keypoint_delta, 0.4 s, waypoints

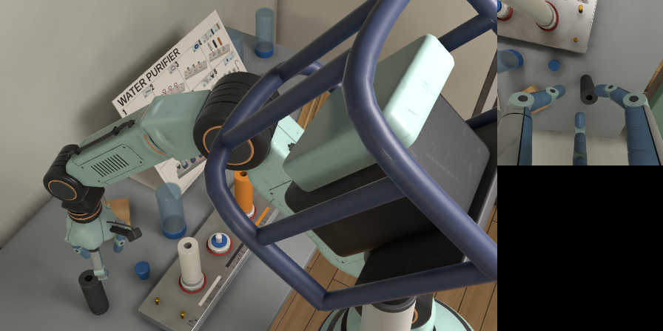R -290 1008 653, 1 100 0, -75 1 -66, 52, tips 0 -34 146, 29 17 146, -29 17 146. Base. Camera 1189, 0 75 66, 100 0 0

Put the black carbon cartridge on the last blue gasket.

R463529492496501502501500497t500499500i500500500m500500500 B500500500
